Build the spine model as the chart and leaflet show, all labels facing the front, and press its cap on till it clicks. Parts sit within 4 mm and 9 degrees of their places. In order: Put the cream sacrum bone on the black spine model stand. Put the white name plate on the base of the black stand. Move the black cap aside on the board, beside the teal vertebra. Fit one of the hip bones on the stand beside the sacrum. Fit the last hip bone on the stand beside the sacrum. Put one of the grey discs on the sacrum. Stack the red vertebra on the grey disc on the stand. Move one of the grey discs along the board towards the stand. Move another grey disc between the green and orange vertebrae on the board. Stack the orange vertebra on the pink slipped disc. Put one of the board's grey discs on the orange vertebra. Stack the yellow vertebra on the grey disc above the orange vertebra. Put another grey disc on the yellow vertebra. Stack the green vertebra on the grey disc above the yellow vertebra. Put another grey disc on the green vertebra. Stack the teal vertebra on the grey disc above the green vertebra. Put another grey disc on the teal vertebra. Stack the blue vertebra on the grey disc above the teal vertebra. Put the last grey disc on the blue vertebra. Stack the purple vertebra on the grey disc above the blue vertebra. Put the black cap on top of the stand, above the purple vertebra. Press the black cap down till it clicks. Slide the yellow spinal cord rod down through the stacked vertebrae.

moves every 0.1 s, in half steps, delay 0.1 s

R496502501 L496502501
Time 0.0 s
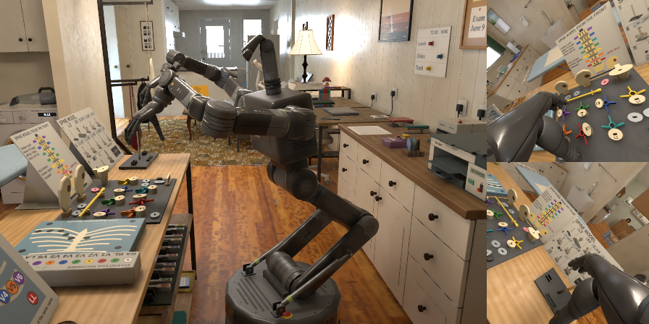C517 R400561709500600500407500464096t515488623i521606624m504606625r487607622l472604602e475541767 L411579598500600500593500537096t515512623i521394624m504394625r487393622l472396602e476554547

R497498502 L498496504
R500486500e509484503 L498486501e509500492
R502472499e515466504 L500474500e509496499
R500464500e518450505 L500464500498500501500e511484502
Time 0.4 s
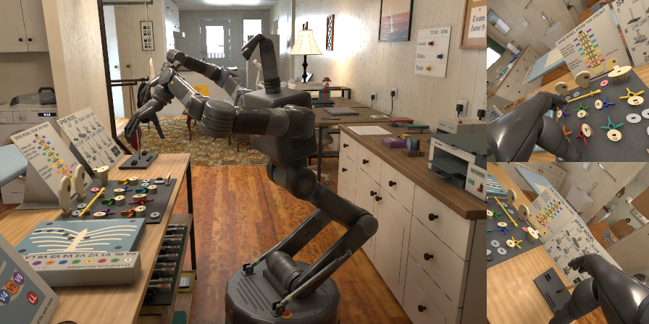C517 R400557709500600500407500463096t515488623i521606624m504606625r487607622l472604602e476537767 L411574598499600500593501537096t515512623i521394624m504394625r487393622l472396602e477553548

R497458502498500501500e518442502 L498456501e512476504
R494450502e519436499 L495448503e513470505
R494458502e517440500 L493458505e514470503
R492464503e516446501 L492462503e516470499
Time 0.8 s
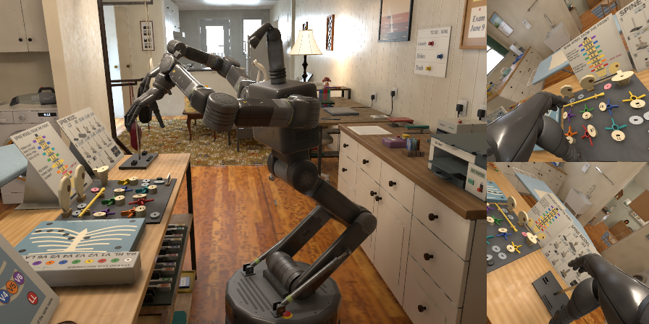C517 R401547708499600500407499463096t515488623i521606624m504606625r487607622l472604602e478524766 L412564597499600499593501537096t515512623i521394624m504394625r487393622l472396602e478547551

R494464502e514448503 L494464502e517470496
R494460499500500500500e516446501 L496462501e517468496
R496462501e514448503 L496464501e517468496
R496462501e515448504 L496464501e517468496
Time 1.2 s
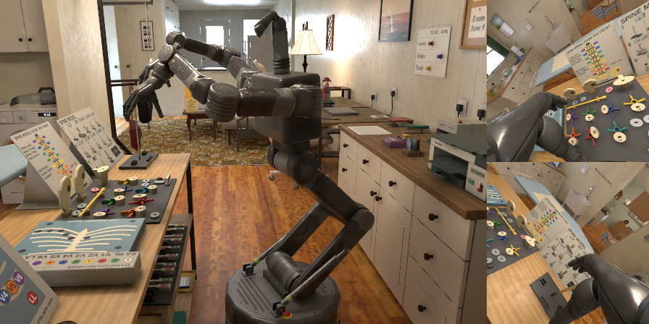C517 R401539708499600500407499463096t515488623i521606624m504606625r487607622l472604602e479513766 L411556597499600499593501537096t515512623i521394624m504394625r487393622l472396602e480541553

R493458500e516444501 L494458502e517464496
R494460499e514448503 L494460502e514466495
R494462499e514452503 L496462501e514468495
R493462500e514452503 L496464501e513470494
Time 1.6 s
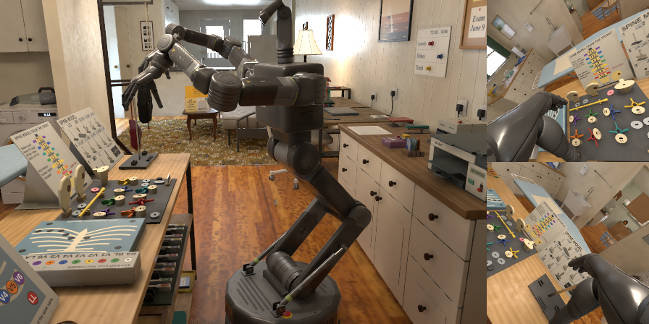C517 R400530708499600500407499463096t515488623i521606624m504606625r487607622l472604602e480501765 L411547597499600499593501537096t515512623i521394624m504394625r487393622l472396602e481533556

R494466502e512456504 L494466502e513472494
R496466501e512456504 L494466502502500499500e511472495
R494464502e512456504 L494464502e513470494
R493462500e512454504 L494464502e510472493
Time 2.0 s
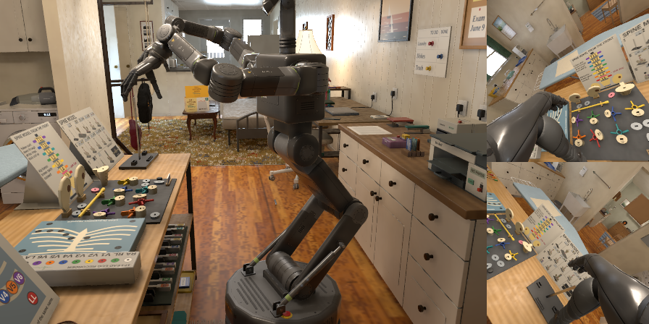C517 R400522708499600500407499463096t515488623i521606624m504606625r487607622l472604602e481491765 L411539597500600500593500537096t515512623i521394624m504394625r487393622l472396602e482527558

R494464499e511456505 L494464502e508474494
R494466499501500497500e511458505 L494466502e508476494
R494472502e509462506 L494470502e508482494
R494478502e511470509 L494480502e508490494
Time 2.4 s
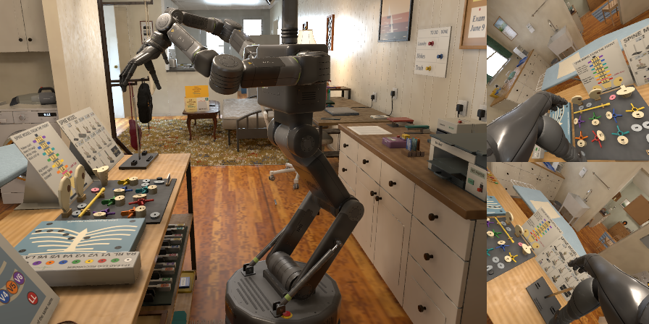C517 R400513708500600500407500463096t515488623i521606624m504606625r487607622l472604602e480482764 L411531597499600500593501537096t515512623i521394624m504394625r487393622l472396602e482521560

Re511484509 L496490501e507502493
L496500501e506510491
hold
hold
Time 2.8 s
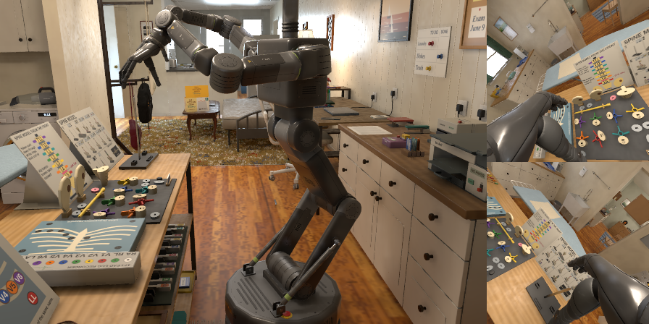C517 R400513708500600500407500463096t515488623i521606624m504606625r487607622l472604602e480480764 L411530597499600500593501537096t515512623i521394624m504394625r487393622l472396602e482521561

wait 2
R493504505500502500500
R495512511499506498500
R497526517496510498500
R500540524493514497500e523528523
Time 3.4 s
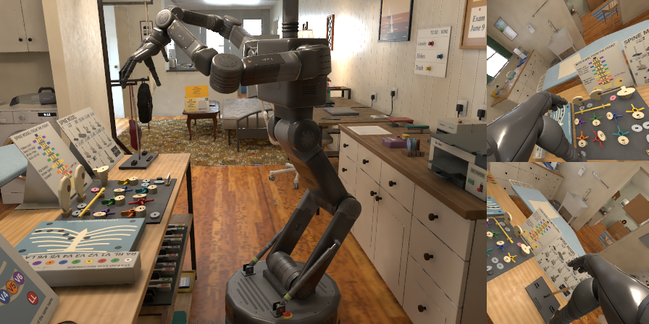C517 R400515710501600499405500467096t515488623i521606624m504606625r487607622l472604602e481482766 L411530597499600500593501537096t515512623i521394624m504394625r487393622l472396602e482521561

R501550526493518497500e525534526
R503560525492522496500e525542529
R503570515489522495500e519550528
R506580501487520495500e514556524 L494502502
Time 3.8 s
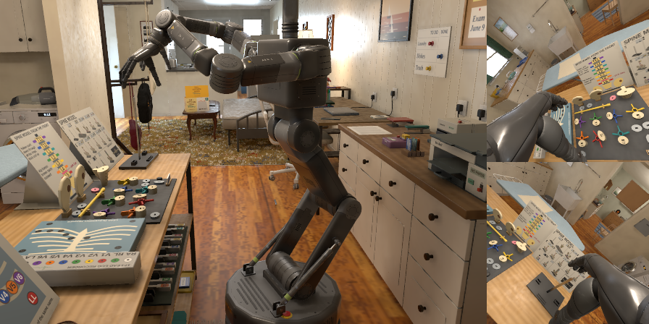C517 R402527715502600492402501482096t515488623i521606624m504606625r487607622l472604602e484490771 L411530597499600500593501537096t515512623i521394624m504394625r487393622l472396602e482521561

R507584485485518496500e510564522
R510582466483516497500e503578518
R513578449482512495500e498570511
R518572434482508495500e495544503
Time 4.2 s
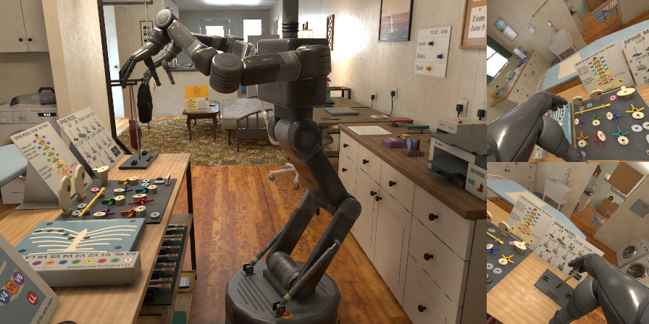C517 R405543710503598481400502492096t515488623i521606624m504606625r487607622l472604602e483508774 L411530597499600500593501537096t515512623i521394624m504394625r487393622l472396602e482521561

R520560423482504498500e489528498
R523550414483502500500e487532495
R526538414484498501500e480528492
R527530416484496501500e478520489
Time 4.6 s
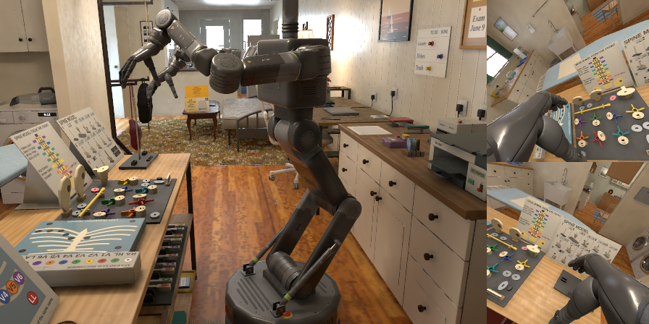C517 R412555690504595468400502494096t515488623i521606624m504606625r487607622l472604602e478519772 L411530597499600500593501537096t515512623i521394624m504394625r487393622l472396602e482521561

R525520424486496500500e478510489
R522514436488496501500
R517510451491494501500
R513508466493496500500
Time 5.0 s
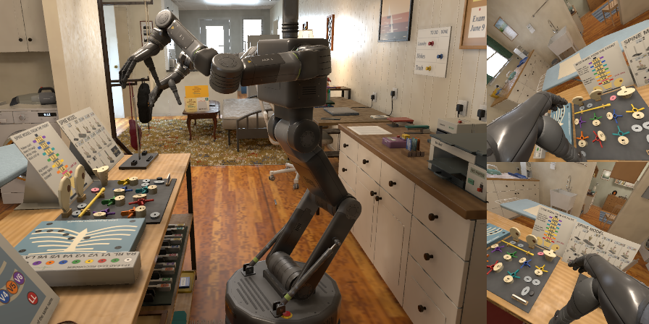C517 R417558675504591460400500491096t515488623i521606624m504606625r487607622l472604602e473523769 L411530597499600500593501537096t515512623i521394624m504394625r487393622l472396602e482521561

R506504484
hold
hold
R496504501
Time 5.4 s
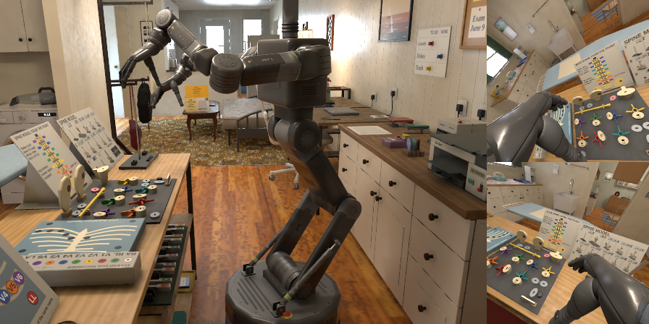C517 R419558673504591458400500490096t515488623i521606624m504606625r487607622l472604602e472524768 L411530597499600500593501537096t515512623i521394624m504394625r487393622l472396602e482521561

hold
hold
R497502502i499500500m500490500r500497501
Ri497500500m500466493r500476499l501488505
Ri495500500m501445471r501442481l505457504
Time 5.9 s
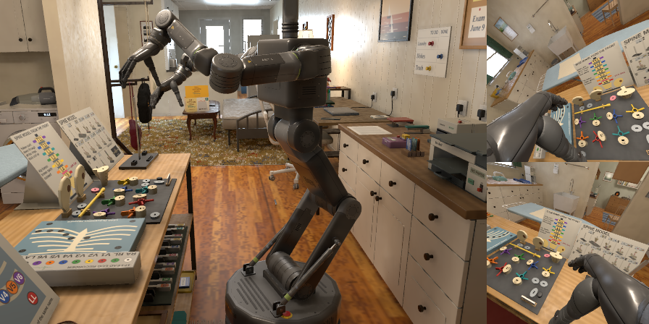C517 R419558673504591458400500490096t515488623i521606624m504601625r487605622l472604602e472524768 L411530597499600500593501537096t515512623i521394624m504394625r487393622l472396602e482521561

Ri495500500m502450457r502439455l507437481
Rm502472461r502461450l505449457
Rm501491479l503476457
Rm501498492r501499488l501497476
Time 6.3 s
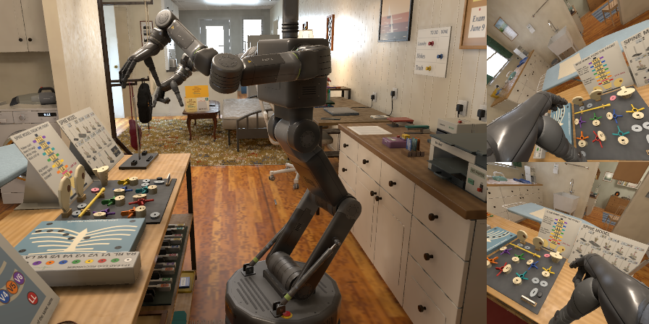C517 R419558673504591458400500490072t515488623i515605624m506544582r489540576l478538576e472524768 L411530597499600500593501537096t515512623i521394624m504394625r487393622l472396602e482521561

Rm500500494l500501491
Rr501500498l500501497
Rm500500497r500500498l500501497
Rr500500496
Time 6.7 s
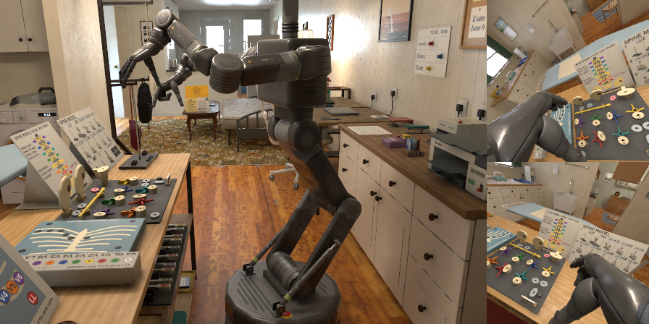C517 R419558673504591458400500490072t515488623i515605624m506544574r490540570l478539561e472524768 L411530597499600500593501537096t515512623i521394624m504394625r487393622l472396602e482521561

hold
hold
hold
hold
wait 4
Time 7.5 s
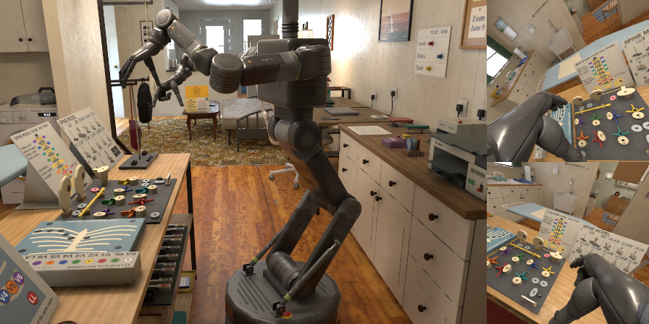C517 R419558673504591458400500490072t515488623i515605624m506544574r490540566l478539560e472524768 L411530597499600500593501537096t515512623i521394624m504394625r487393622l472396602e482521561

R492506498t500505502i500490502e499490503 L499502496
R485512496t500511502e495498496 L508502487e517496461
R468526488t500511501i500491501 L524502468e531494439
R451544478t500511500i500495500 L543502446e546500419
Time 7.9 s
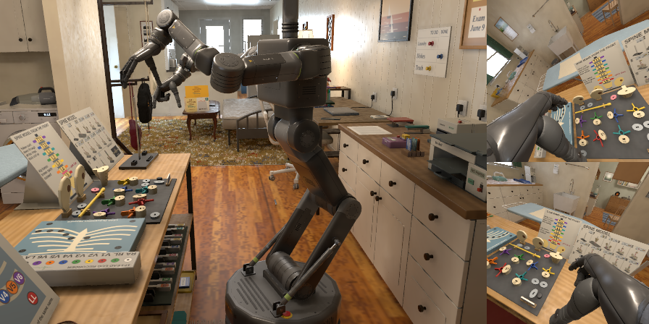C517 R416561671504591458400500490058t515497625i515596626m506544574r490540566l478539560e470526766 L414530594499600500593501537096t515512623i521394624m504394625r487393622l472396602e484520556

R430560466t500503500i500496500 L560502425e567496397
R417572458t500504500i500496500 L573502408e590482381
R412578457t500508501i500491501m500500499r500501499l500500499 L580500401e601488389
R413576458498500501500t500501500i500499500m500500501r500501500l501500500 L581500402501500497500e607504401
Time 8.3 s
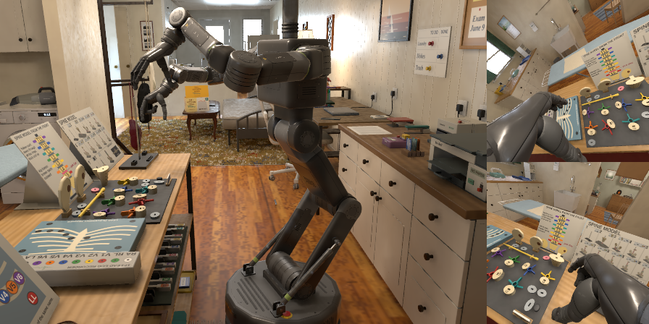C517 R400575663505591458401501490048t515504625i515590626m506544574r490540566l478539560e460538755 L430530575499600500593501537096t515512623i521394624m504394625r487393622l472396602e499519536

R423568466t500506500i500493500m500500499r500500499 L582500404
R435558472t501514499i501485499m500500497r500500497l500500498 L584502403
R450540481t500501500i500498500m499500500r499500500l499500500 L582500404
R466528487t500494500i500508500m500500501r500500501l500500501 L582500401
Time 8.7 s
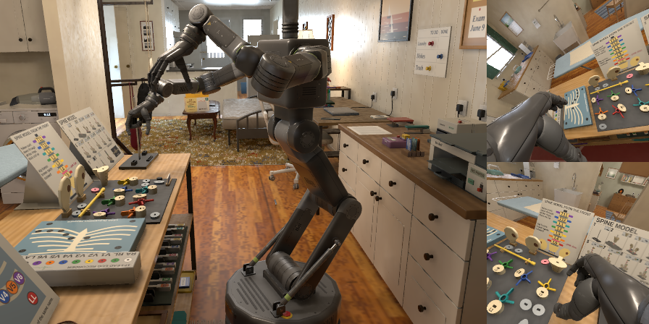C517 R387586656505590458401501490032t516514625i516578626m506544572r490540564l478539558e454546744 L448530554499600500593501537096t515512623i521394624m504394625r487393622l472396602e521521522

R482514495r500500502 L581500402
R489508498 L579500404
L568500416e644488473
L556500430
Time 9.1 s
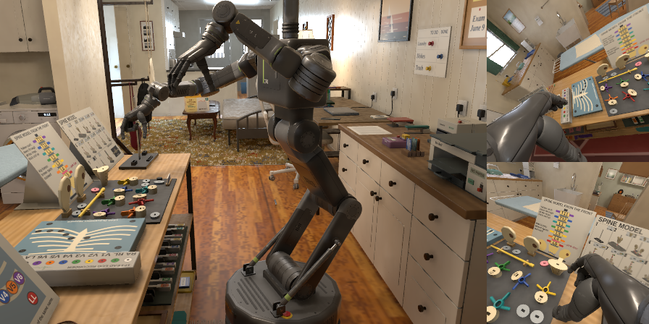C517 R385588655504590458401500490049t516504625i515590626m506544574r490540566l479539560e453547742 L467530532499600500593501537096t515512623i521394624m504394625r487393622l472396602e545521514

L540500448
L523502467
L510500483
L502500492
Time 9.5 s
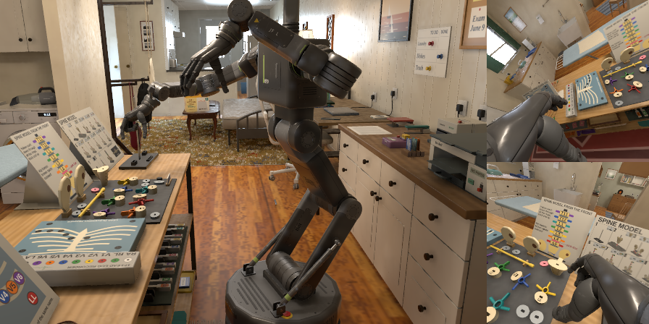C517 R385588655504590458400500490049t516503625i515590626m506544574r490540566l479539560e453547742 L473530526500600500593500537096t515512623i521394624m504394625r487393622l472396602e556520513

hold
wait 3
R494504502 L496502501
R492506503 L494504502
R492506503 L491504501
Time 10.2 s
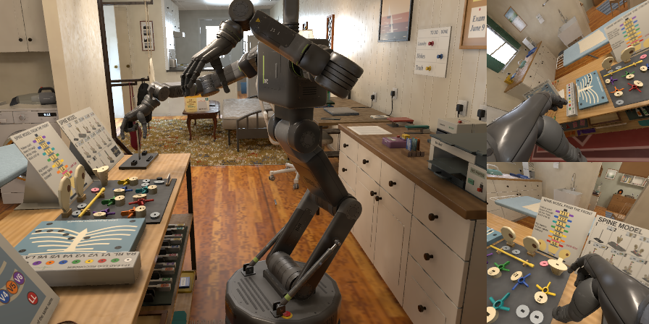C517 R384588655504590458400500490049t516503625i515590626m506544574r490540566l479539560e453547742 L473530526500600500593500537096t515512623i521394624m504394625r487393622l472396602e556520513

R494506502
hold
hold
hold
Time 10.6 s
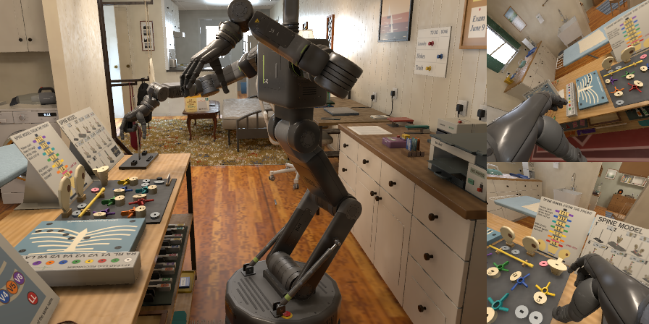C517 R384588655504590458400500490049t516503625i515590626m506544574r490540566l479539560e453547742 L472530526500600500593500537096t515512623i521394624m504394625r487393622l472396602e556520513

B506503497
B518508492
B532514486
B541517481
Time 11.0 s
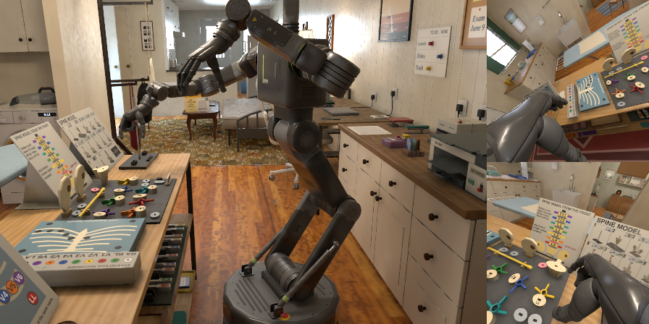C517 R379587653502590457400499493049t515503625i515590626m506544574r490540566l479539560e449547736 L465528522499600499594501535096t515512623i521394624m504394625r487393622l472396602e547520507

B543516477
B536513481
B522508490
hold
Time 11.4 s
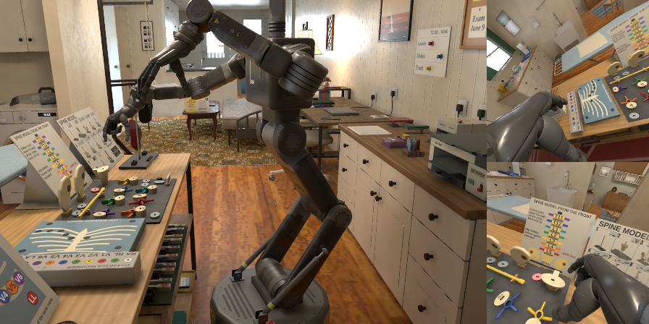C517 R365589647502591458400501497049t516503625i515590626m506544574r490540566l479539560e440548727 L443532512501600501595499530096t515512623i521394624m504394625r487393622l472396602e528521496

hold
hold
hold
R480512489
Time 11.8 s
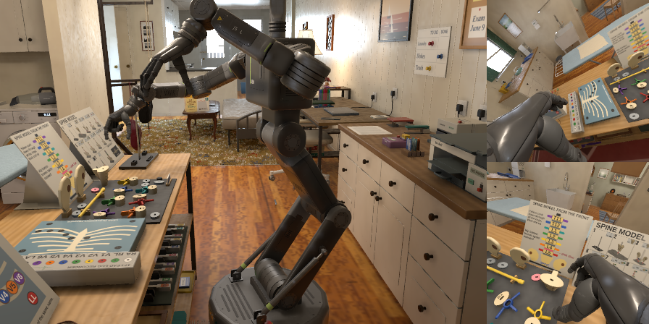C517 R370587651501590457400499497049t515503625i515590626m506544574r490540566l479539560e441548728 L449529516499600499595501530096t515512623i521394624m504394625r487393622l472396602e529521496

hold
hold
hold
hold
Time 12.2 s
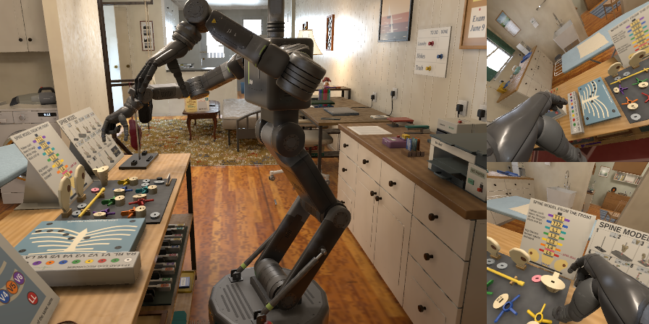C517 R367588649501591458400500497049t515503625i515590626m506544574r490540566l479539560e440548727 L446530514500600500595500530096t515512623i521394624m504394625r487393622l472396602e528521496

hold
R489510498 L493504500
R481518494
R465536488
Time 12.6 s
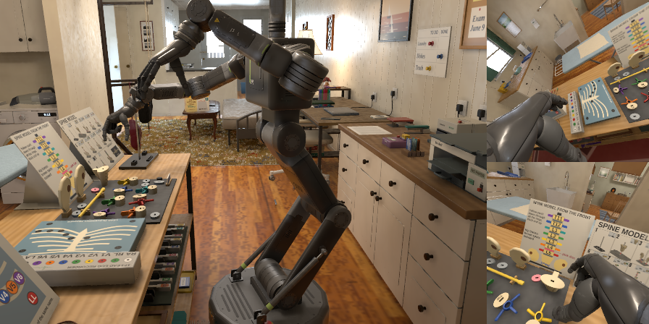C517 R367589649501591457400500497049t515503625i515590626m506544574r490540566l479539560e440549726 L447531515500600500595500530096t515512623i521394624m504394625r487393622l472396602e528521496

R453552484 L496500498500500500500
R443564481
R441564482
R451552485
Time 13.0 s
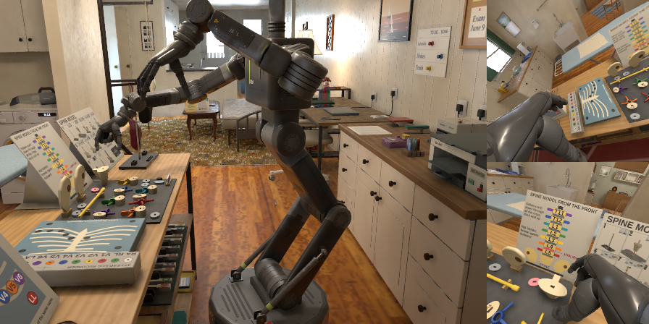C517 R357601645502590457400500497049t515503625i515590626m506544574r490540566l479539560e436553715 L447531515500600499595500530096t515512623i521394624m504394625r487393622l472396602e528521496

R463538492
R476524497
R484516499
hold
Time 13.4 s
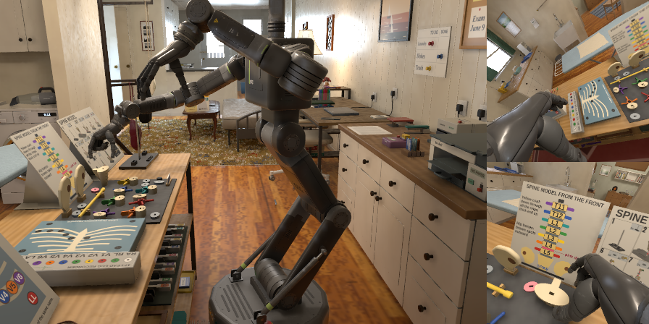C517 R353605644501590457400500497049t515503625i515590626m506544574r490540566l479539560e435554710 L447531515500600499595500530096t515512623i521394624m504394625r487393622l472396602e528521496

hold
hold
R491510497
R490518492502500499500
R488534479
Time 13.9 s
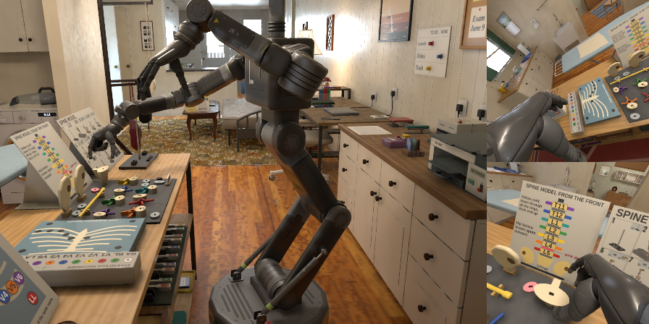C517 R353606643501591458400500497049t515503625i515590626m506544574r490540566l479539560e434555709 L447530515500600499595500530096t515512623i521394624m504394625r487393622l472396602e528521496

R488548469
R488554472
R489548484i500499500
R488534494t500502500i500497500
